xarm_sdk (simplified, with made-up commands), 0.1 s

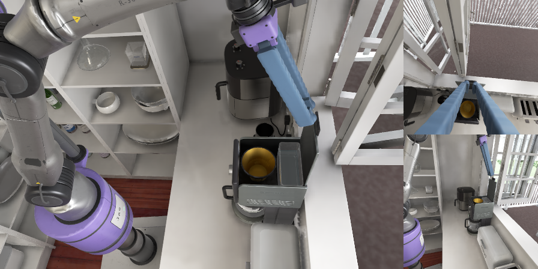R 837 20 714, 40 -5 -91, -13 -99 0, 14. Camera 661 -415 1325, -11 53 -84, 99 -1 -13
arm.set_servo_cartesian([837.1, 20.4, 714.2, -179.9, -23.9, -7.7])
arm.set_gripper_position(62)

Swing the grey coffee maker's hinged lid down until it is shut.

arm.set_servo_cartesian([883.7, 14.8, 717.3, -180.2, -25.4, -6.1])
